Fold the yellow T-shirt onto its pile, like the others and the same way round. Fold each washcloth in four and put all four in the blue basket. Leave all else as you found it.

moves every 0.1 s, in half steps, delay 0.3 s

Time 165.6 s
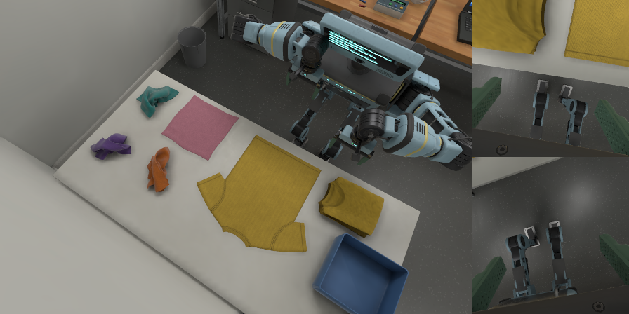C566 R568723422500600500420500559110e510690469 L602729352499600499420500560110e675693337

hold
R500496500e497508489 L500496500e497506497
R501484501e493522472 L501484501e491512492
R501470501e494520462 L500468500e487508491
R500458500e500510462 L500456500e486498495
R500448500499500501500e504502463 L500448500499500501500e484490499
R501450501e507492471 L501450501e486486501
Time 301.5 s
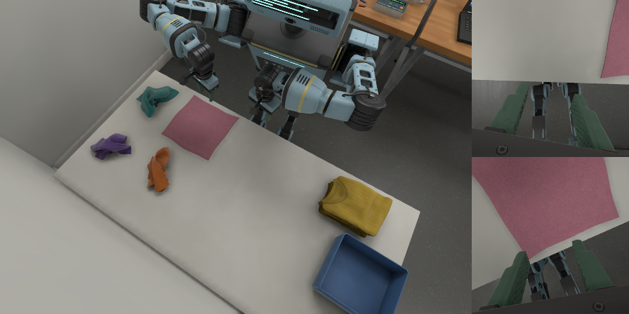C566 R469728421499600500431499573051e422673483 L524728396500600500429500570050e593670361

B488470486
B488471487
B489472488
B490474489
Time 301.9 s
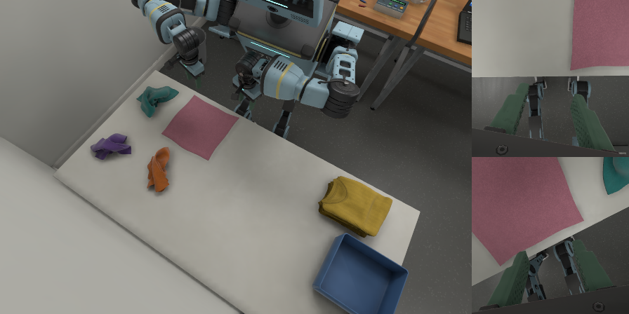C566 R456728438499600500435499576051e412673502 L510728410500600500432500574050e577670372

B491476490
B491478491
B492480491
B493483492
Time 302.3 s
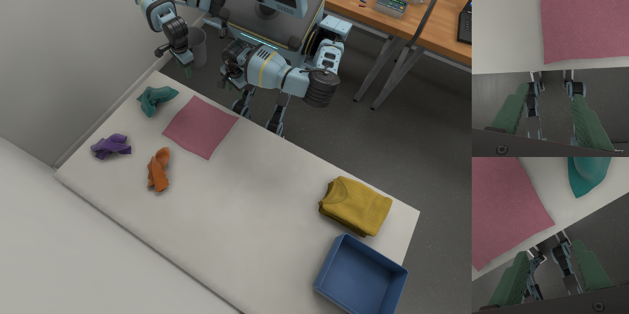C566 R446728452499600500438499578051e404673517 L498728423500600500435500576050e564670382

B494485493
B495487494
B496489495
B497491496
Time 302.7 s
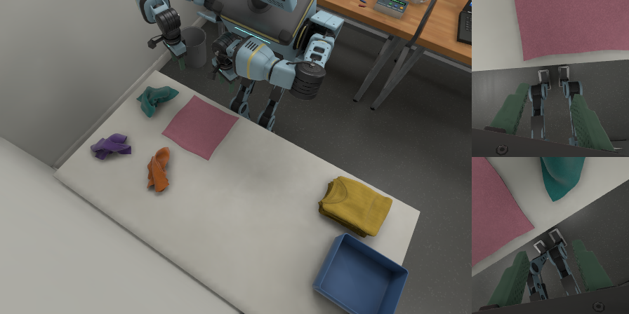C566 R439728463499600500440499580051e399673529 L490728432500600500437500578050e555670389

B497493498
B498496499
hold
hold
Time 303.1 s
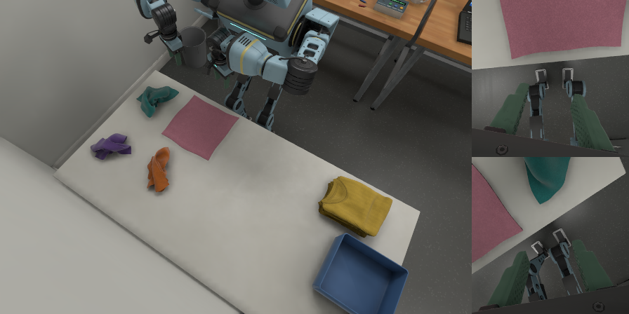C566 R435728469499600500441499581051e396673536 L486728437500600500438500579050e550670393

hold
hold
hold
R498500473500508500500 L496500475500508500500
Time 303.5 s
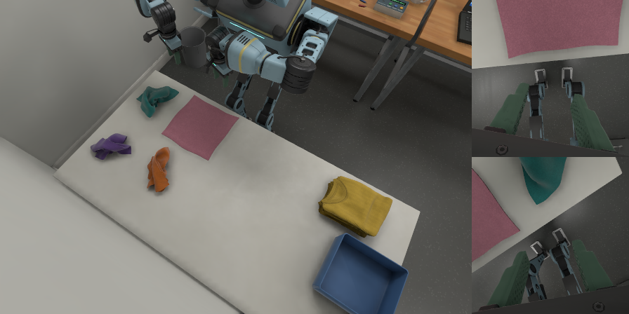C566 R434728470499600500441499581051e396673537 L485728438500600500439500579050e549670394

R495502444500514500496 L492502446500516500496
R494506424500518500500 L490506428500520500500
R494508418500522500496 L490508423500522500496
R491510415500526500500e519486427 L489512418500526500500
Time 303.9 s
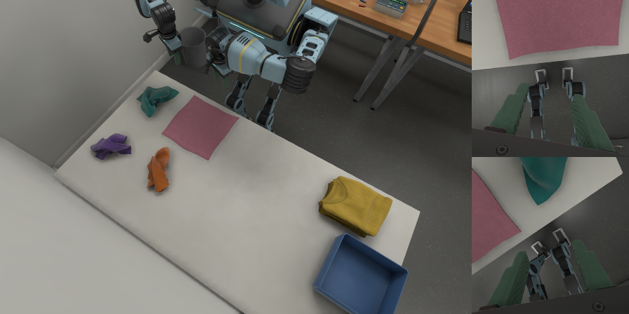C566 R434728468499600500443499582051e396672535 L485728436500600500441500580050e550670394

R491514410499528501497 L487516414500530500497
R491518407499530501500 L487520411500532500500e511520491
R491526407499532501496 L487524411499532501497e511522491
R490530408497534500500 L486528413499534501500e504524493
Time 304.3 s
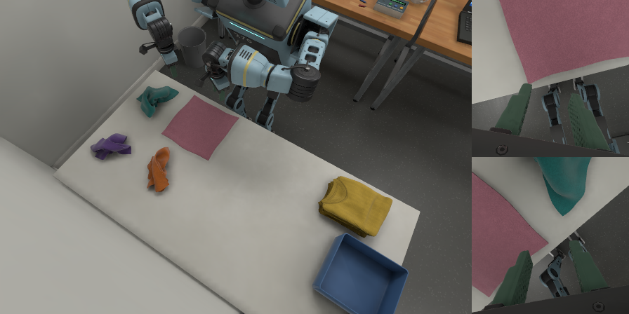C566 R433730450500600501457499591045e399670519 L483730419500600500455500589044e554676390

R488532413497534500497 L486532418500536500497
R486536421499536501500 L485538426500538500500
R485540428499536501497 L482540431499538501496
R482542437497534500500 L481540441499536501500
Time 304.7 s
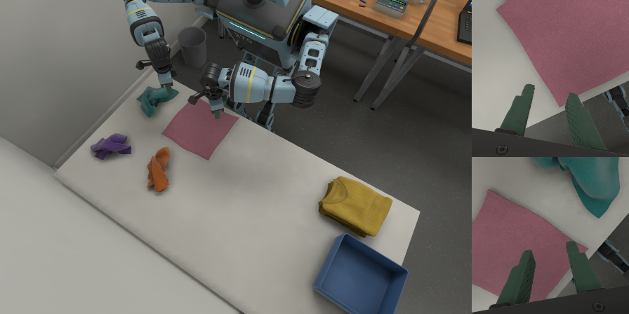C566 R431735430500600501480499598038e405671502 L480735399500600500479500598038e556681388

R483542448497534500500 L483542451499536501500
R482542458499534501500 L483542460499536501500
R482544467500534500497 L483544468500534500500
R483548474500532500500 L483548474500532500500e479520508
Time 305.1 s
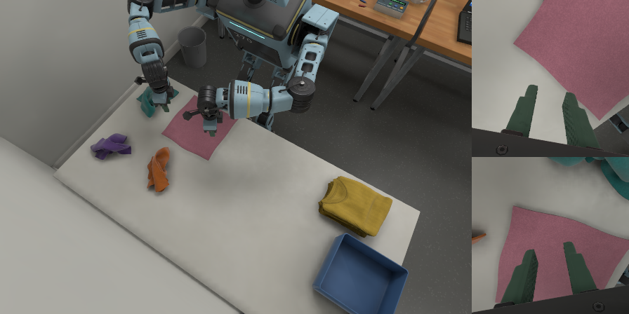C566 R428743414500600500507500600032e411677489 L476743384500600501507499600031e553688388

R485552478499530501500 L485552478499530501497
R488552483499526501500 L488550483499528501500
R491550486499524501500 L491550489499524501500
R493546490499522501500 L493544490499520501500
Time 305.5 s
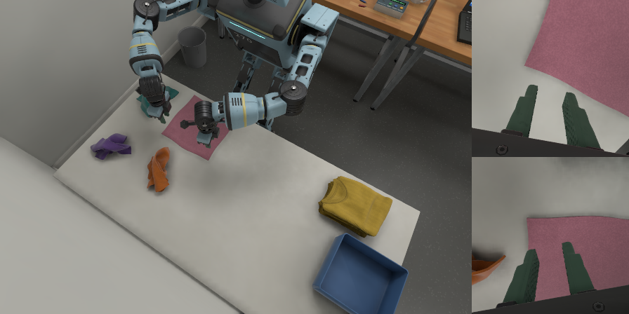C566 R424753406500600501532499595029e415684481 L473753377501600501532499595031e548694389

R494538495500518500500 L496538493500518500500
R497522497 L497522497
R501506499500502500500
R500498500
